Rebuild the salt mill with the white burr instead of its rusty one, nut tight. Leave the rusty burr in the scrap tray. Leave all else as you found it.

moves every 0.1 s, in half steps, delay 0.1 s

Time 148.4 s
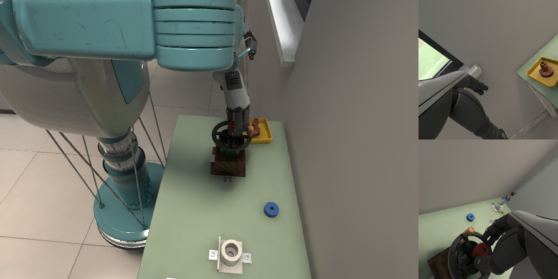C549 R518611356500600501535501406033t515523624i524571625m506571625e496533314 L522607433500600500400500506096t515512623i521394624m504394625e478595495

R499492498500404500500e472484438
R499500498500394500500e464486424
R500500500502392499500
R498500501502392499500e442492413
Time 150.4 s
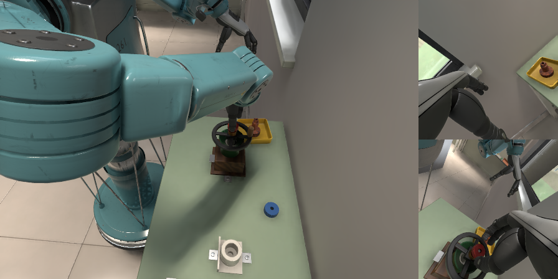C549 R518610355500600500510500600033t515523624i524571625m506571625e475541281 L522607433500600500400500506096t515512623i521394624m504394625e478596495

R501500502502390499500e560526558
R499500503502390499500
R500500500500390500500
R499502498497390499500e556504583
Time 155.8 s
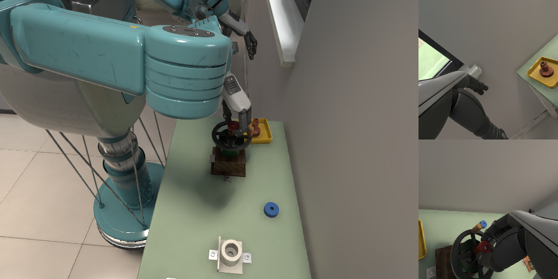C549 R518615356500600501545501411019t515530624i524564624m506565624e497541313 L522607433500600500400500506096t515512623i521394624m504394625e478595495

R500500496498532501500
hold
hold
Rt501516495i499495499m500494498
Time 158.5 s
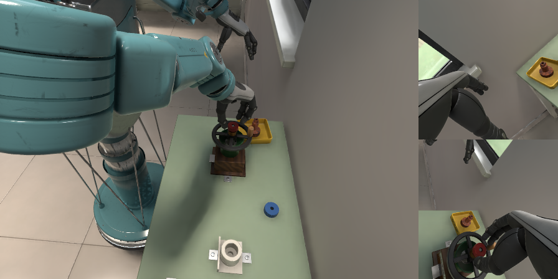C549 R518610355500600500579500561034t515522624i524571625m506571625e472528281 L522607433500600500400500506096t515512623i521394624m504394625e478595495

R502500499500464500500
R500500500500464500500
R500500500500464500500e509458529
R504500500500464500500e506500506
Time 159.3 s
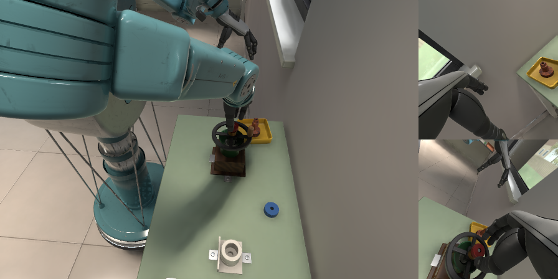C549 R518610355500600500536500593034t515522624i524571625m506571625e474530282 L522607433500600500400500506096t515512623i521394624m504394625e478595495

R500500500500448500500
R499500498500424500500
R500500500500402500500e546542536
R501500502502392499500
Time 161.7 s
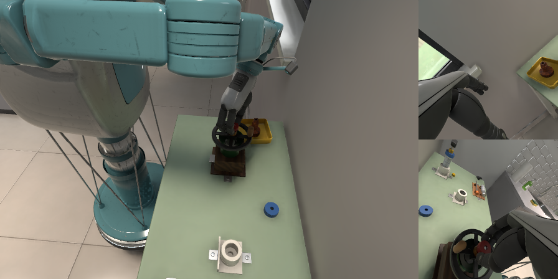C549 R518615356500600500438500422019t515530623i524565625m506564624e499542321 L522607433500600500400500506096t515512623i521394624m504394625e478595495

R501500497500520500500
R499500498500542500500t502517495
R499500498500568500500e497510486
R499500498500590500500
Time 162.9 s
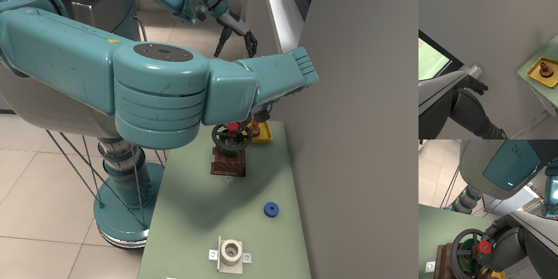C549 R518615355500600500442500581019t515530623i524565625m506564624e486545292 L522607433500600500400500506096t515512623i521394624m504394625e478595495

R500502500500610500500
R500500500502602499500
R500500500502586499500e461462467
R500502500502574499500
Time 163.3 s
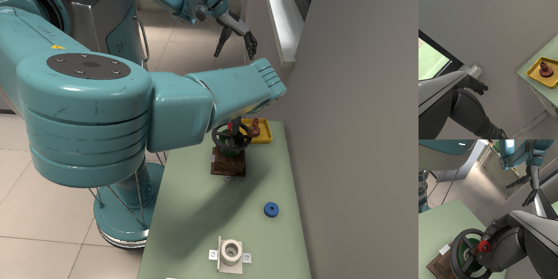C549 R518615355500600500510500599019t515531623i524565625m506564624e476539281 L522607433500600500400500506096t515512623i521394624m504394625e478595495

R500502500500566500500
R500500500501556502500
R500500500501548502500e501456513
R498502501501544502500e497498499
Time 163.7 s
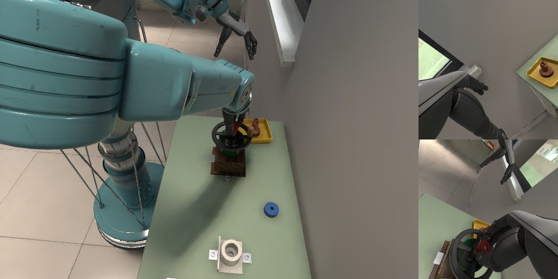C549 R518615355500600500550500587019t515531623i524565625m506564624e474528283 L522607433500600500400500506096t515512623i521394624m504394625e478595495

R499502503500544500500e490536478
R499502503500548500500e487562473 Le500498500
R501502502500570500500e490586478
R502502499500594500500
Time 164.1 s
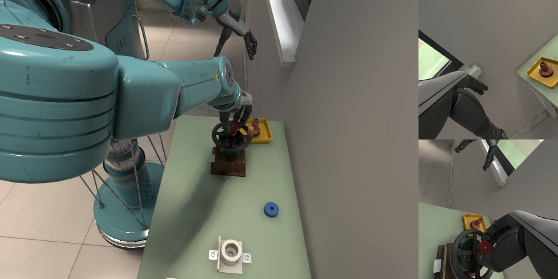C549 R518615356499600500579501561019t514531623i524565625m506564624e472539278 L522607433500600500400500506096t515512623i521394624m504394625e477595495

R502500499500608500500
R503502501500612500500e563530556
R503502501499612498500
R502500499497610499500e574514587
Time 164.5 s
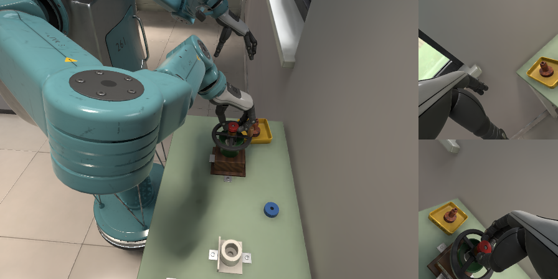C549 R518615356500600501599500487019t515530624i524565625m506564624e483548288 L522607433500600500400500506096t515512623i521394624m504394625e478595495

R502500499498610501500
R502502499498608501500e556498592
R502502499498606501500e548464590
R502500499497598502500e537444587
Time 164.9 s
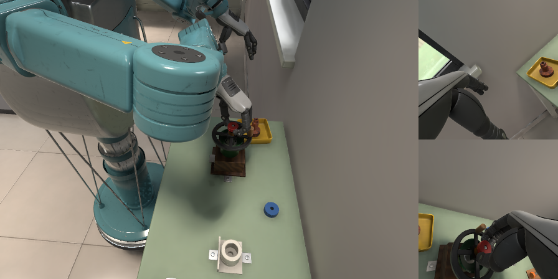C549 R518615356500600502562501421019t515530624i524565625m506564624e495546306 L522607433500600500400500506096t515512623i521394624m504394625e478595495

R501500497497576502500e522454563
R501500497498550501500
R501500497498524501500
R501500497499508503500
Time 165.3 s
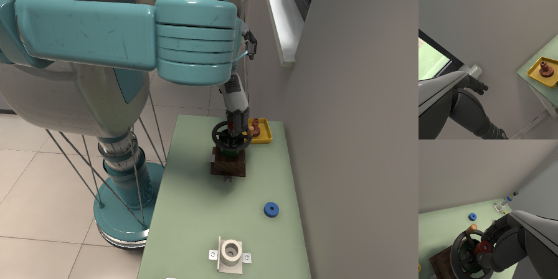C549 R518615356501600500527500404019t515530624i524565625m506564624e498541315 L522607433500600500400500506096t515512623i521394624m504394625e478595495

hold
Ri498491498
Rt502513497i498493499m500496499
Rt501504499i500498499m500499499
Rt500499500i500501500m500501500
Ri501502500
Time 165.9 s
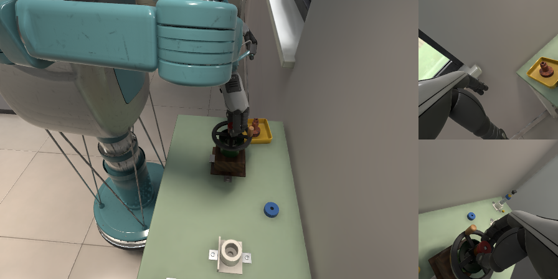C549 R518615356500600500526500403021t515529624i524565625m506564624e498541315 L522607433500600500400500506096t515512623i521394624m504394625e478595495

Rt500499500i500502500m500502500
Rt500499500i500503500m500503500
Ri500501500
Rm500501500
Rt500498499i500501500m500501500
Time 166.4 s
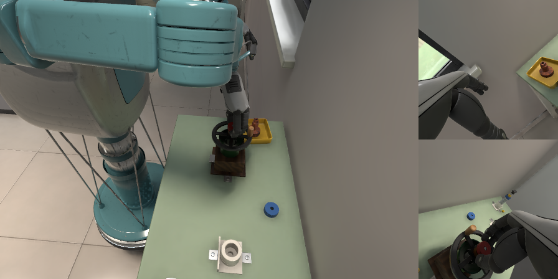C549 R518615356500600500526500403026t514526624i524568625m506567624e498541315 L522607433500600500400500506096t515512623i521394624m504394625e478595495

R500488500500498500500m500501500e499482503
R500478500500490500500e497464502
R500476500500460500500t501498500i500501500m500502500e490450490
R500482500500428500500t501498501i500502500m500502501
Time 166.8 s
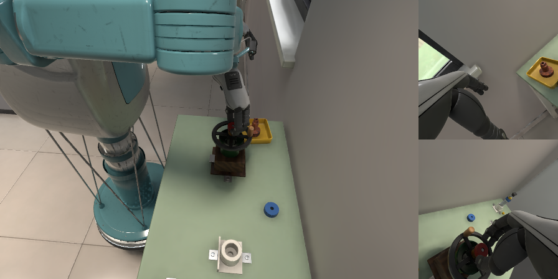C549 R518611356500600500538500407029t514525623i524569625m506569624e497535315 L522607433500600500400500506096t515512623i521394624m504394625e478595495

R500490500500406500500m500502501
R500496500502396499500
R499500498502392499500i500501500m501501500
R499500498500390500500t500499500
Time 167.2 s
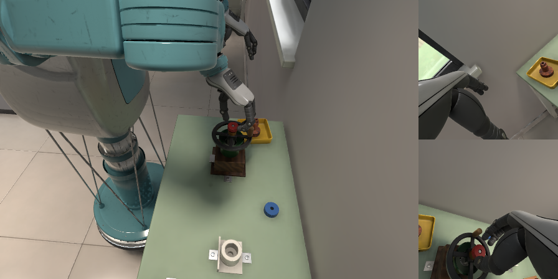C549 R518610356500600500590500457033t515523624i524571625m506570625e490530300 L522607433500600500400500506096t515512623i521394624m504394625e478595495

R500500500500390500500
R500500500500390500500
R500500500500390500500
R502500499503396501500e453474465
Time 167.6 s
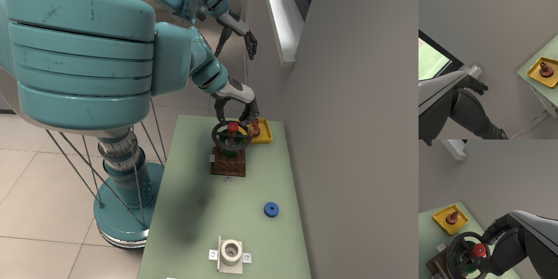C549 R518610356500600499593501536034t515522624i524571625m507571625e476530284 L522607433500600500400500506096t515512623i521394624m504394625e478595495

R502500499503422501500
R504498500502448499500
R502500499500462500500
R502500499500466500500
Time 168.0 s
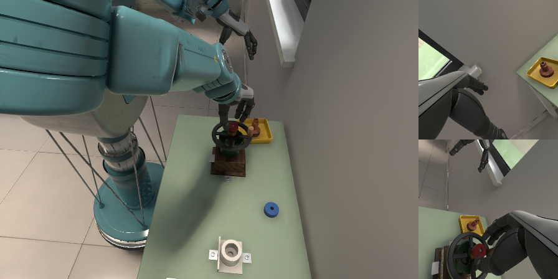C549 R518610356500600500568500574034t515522624i524571625m507571625e473522284 L522607433500600500400500506096t515512623i521394624m504394625e478595495

R502500499500466500500e507470521
R503498501500466500500e503504501
R503500501500460500500
R500502500500450500500e492584457
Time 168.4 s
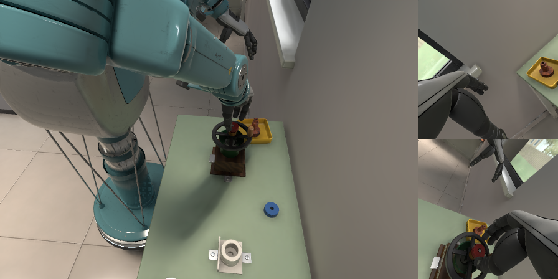C549 R518610356500600500547500588034t515522624i524571625m507571625e474523285 L522607433500600500400500506096t515512623i521394624m504394625e478595495

R497500499500446500500e496594463 Le500502500
R499500498500444500500e505584484
R500500500500428500500
R500502500500408500500
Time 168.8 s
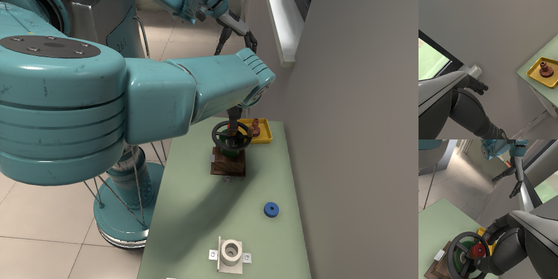C549 R518610355500600499504501600034t515522624i524571625m507571625e475540281 L522607433500600500400500506096t515512623i521394624m504394625e478596495

R501506502502406499500
R498514501502418499500m500499500
R498520501500446500500t500506500i500494500m500494500
R500522500500476500500t500511500i500489500m500489500
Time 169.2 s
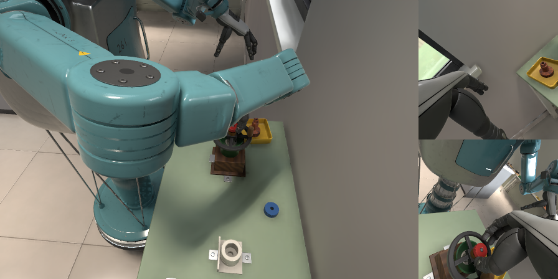C549 R518613356500600501450499586032t515523624i524570625m507570625e484547289 L522607433500600500400500506096t515512623i521394624m504394625e478596495

R500516500t500504500i499499500m500499500
R499508498t501509498i499497499m499497499
Rt502515495i499496498m499495497
R500502500t502518495i499493498m499492497
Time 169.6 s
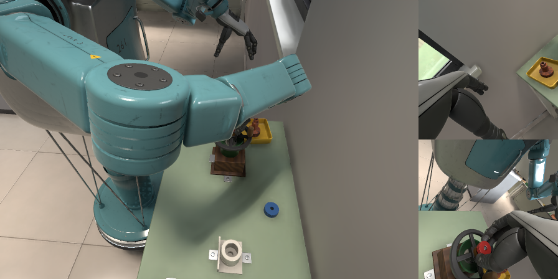C549 R518615355500600501448499585021t515529624i523565625m506565625e485548290 L522607433500600500400500506096t515512623i521394624m504394625e478596495

Ri499492498m500491497
Rt501516495
hold
R500500500500510500500t501517495
R500500500500526500500e487490484
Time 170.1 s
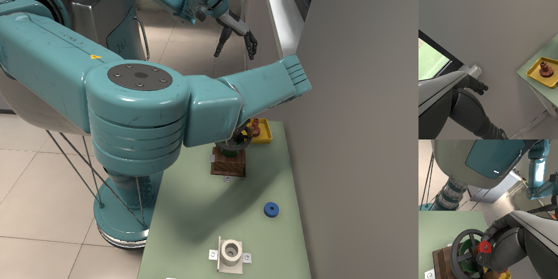C549 R518615355500600501448499586019t516530624i523564624m506564625e484548289 L522607433500600500400500506096t515512623i521394624m504394625e478596495

R500500500500554500500
R500502500498580501500
R500502500500588500500e456474458
R500502500500582500500
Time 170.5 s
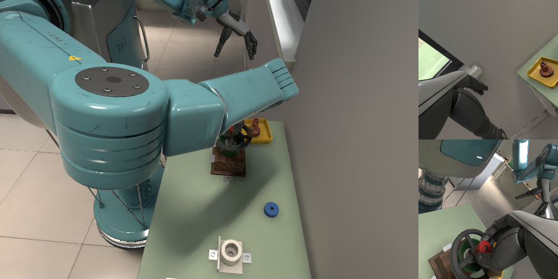C549 R518615355500600500490500600019t515530624i524564625m507565625e477544282 L522607433500600500400500506096t515512623i521394624m504394625e478595495

R502502499500576500500e480450488
R502502499500568500500
R500502500500560500500e493464499
R500502500501554502500e491502491 Le501498502
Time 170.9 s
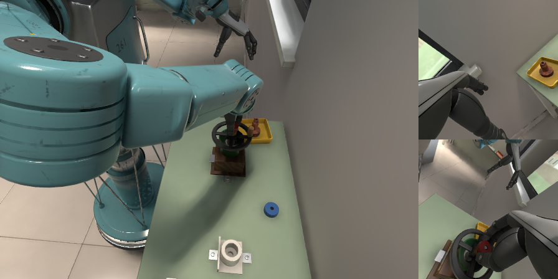C549 R518615355500600500542500591019t516530624i524564625m507565625e473534280 L522607433500600500400500506096t515512623i521394624m504394625e478596495

R500502500501554502500e486536483
R500502500500564500500e489556484
R502502499498580501500
R503502498500592500500
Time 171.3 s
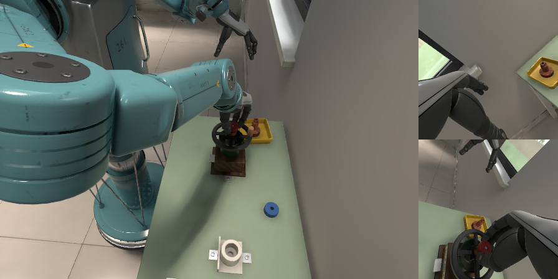C549 R518615356499600500576500565019t515530624i524564625m507565625e471543277 L522607433500600500400500506096t515512623i521394624m504394625e478595495

R502502499499602498500
R503502498499610498500e564530561
R503502498500612500500
R503502498498612501500e571524586
